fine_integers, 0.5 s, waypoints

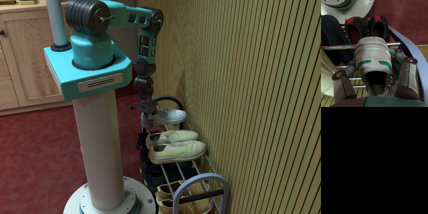R 305 139 431, 11 -2 -99, 20 98 0, 57, tips 0 -39 121, 19 32 123, 0 33 123, -19 33 123. Camera -257 -1113 1471, 37 73 -57, 89 -45 0
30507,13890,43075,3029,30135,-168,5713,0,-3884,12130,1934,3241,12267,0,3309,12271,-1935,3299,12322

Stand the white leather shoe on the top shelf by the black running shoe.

30547,13879,42291,3157,30108,-149,4228,0,-1685,11829,1935,2141,12166,0,2107,12170,-1935,2098,12121
